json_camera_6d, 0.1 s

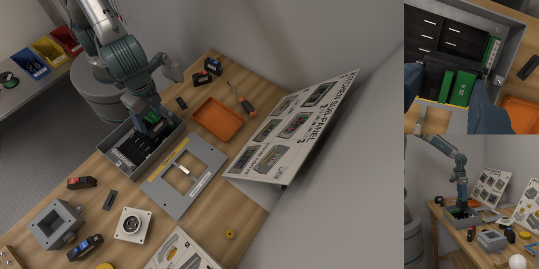R -147 -66 684, 6 39 92, 61 -74 27, 56. Base. Camera 713, -1 -45 -89
{"arm": {"position": [-0.147, -0.066, 0.684], "rotation": [-0.786, -0.547, 0.287, 0.614, -0.740, 0.272], "gripper": 0.056}, "base": [0.000, 0.000, 0.000]}

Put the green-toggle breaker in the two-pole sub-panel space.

{"arm": {"position": [-0.146, -0.061, 0.691], "rotation": [-0.781, -0.554, 0.289, 0.622, -0.736, 0.269], "gripper": 0.044}, "base": [0.000, 0.000, 0.000]}
